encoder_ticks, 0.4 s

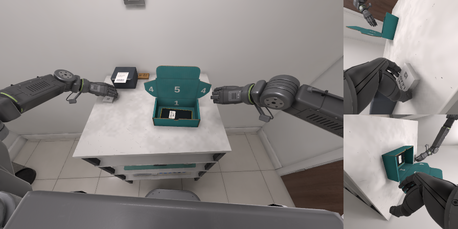R joints 71 71 -75 128 68 -45 -46, 494 -188 976, 70 -11 -70, -1 99 -17, 50, tips 13 8 104, 18 70 105, 3 71 105, -10 71 102, -23 72 92. L joints 78 62 -98 66 144 -52 -125, 588 366 865, 50 -7 -86, 5 100 -5, 48, tips 12 -8 105, 18 -69 106, 3 -69 105, -10 -64 102, -23 -66 92. Torso joints 695. Base. Camera 126 5 1356, 59 3 -81, 6 -100 0
2858,2852,1195,3510,2817,1535,1519,50,13,8,104,18,70,105,3,71,105,-10,71,102,-23,72,92,2933,2750,937,2801,3688,1454,630,48,12,-8,105,18,-69,106,3,-69,105,-10,-64,102,-23,-66,92,695,0,0,2048

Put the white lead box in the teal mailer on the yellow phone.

2858,2852,1195,3510,2817,1535,1520,50,13,8,104,18,70,105,3,71,105,-10,71,102,-23,73,92,2976,2773,939,2839,3657,1438,683,33,13,-14,105,18,-65,106,3,-67,105,-10,-65,102,-23,-65,92,695,0,0,2048
